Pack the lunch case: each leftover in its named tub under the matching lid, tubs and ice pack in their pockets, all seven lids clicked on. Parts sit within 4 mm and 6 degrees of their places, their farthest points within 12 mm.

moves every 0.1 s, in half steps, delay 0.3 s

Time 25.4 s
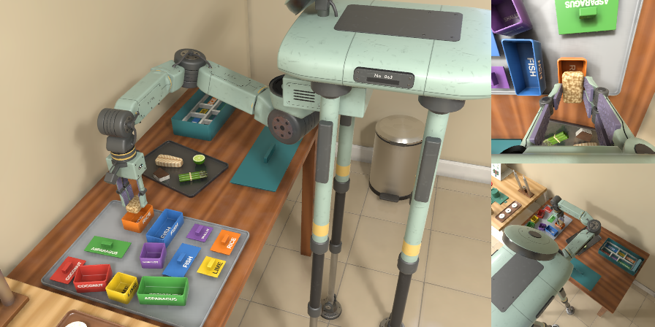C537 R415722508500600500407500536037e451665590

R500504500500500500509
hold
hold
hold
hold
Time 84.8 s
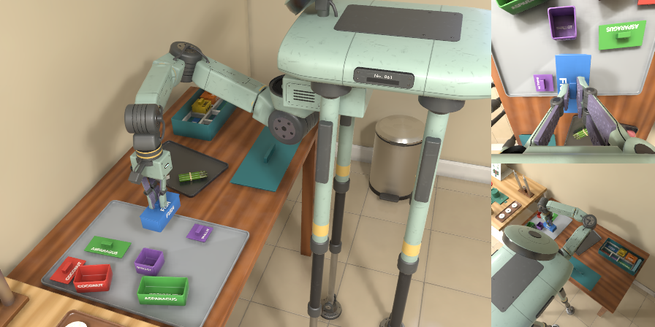C537 R436707498499600500408500538011e452654587

R505498613
R506500615
R505500613500498497500e591496571
R503500614e597492566
R503498614e596502557
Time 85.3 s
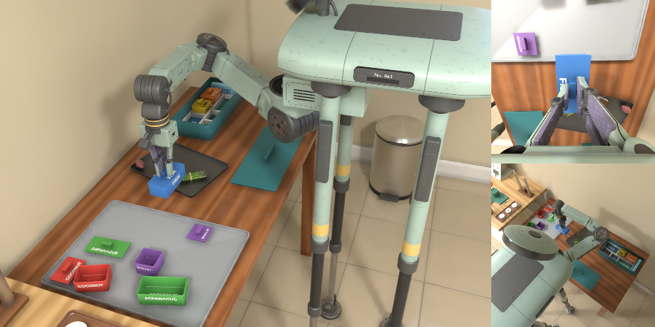C537 R437705528499600500408500538011e470661611

R503500612e598494548
R502500613e595496540
R504500616e590504534
R503500614e590492524
R503500614e588488518
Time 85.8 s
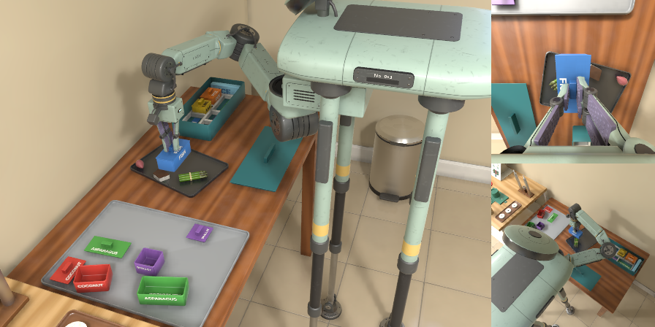C537 R438705559500600499407501537011e496660626

R505498613
R503500612
R502500613e561488503
R503500612e554480498
R503498612
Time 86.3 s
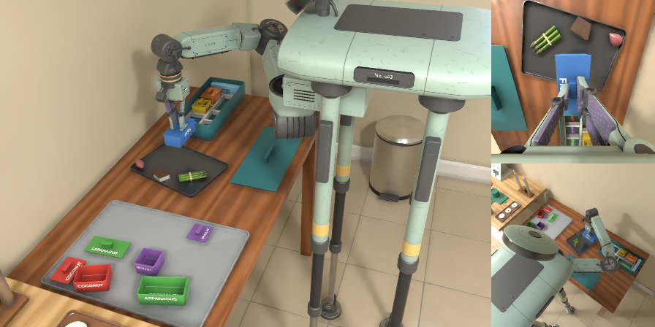C537 R439705589500600499407501537011e517661631

R503500614
R503498614
R504498606
R502506580
R501512553
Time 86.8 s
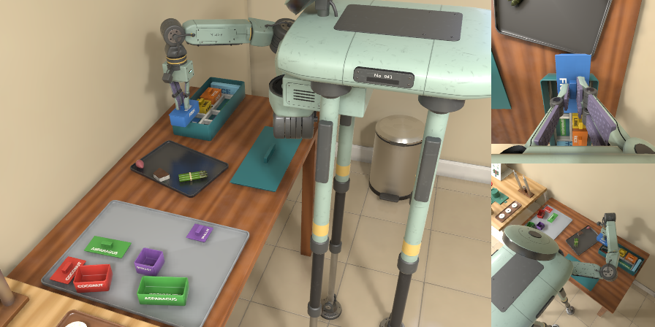C537 R440705619501600499407501537011e528661632

R498508524
hold
R499500498
hold
hold
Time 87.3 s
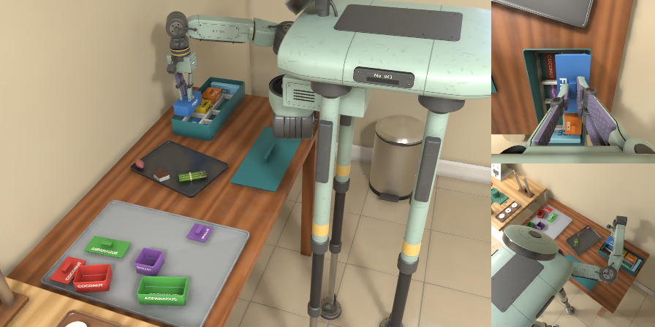C537 R440707632500600500407500537011e529663632

R500498500500498500500
hold
R500498500500500500500
hold
hold
R502514499
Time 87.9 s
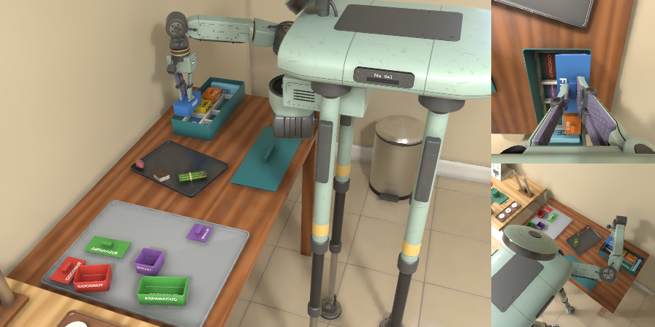C537 R440707632500600500407500537011e529663632

R502530499
R501552502
R500566500
R502562499
R500548500
R501534502
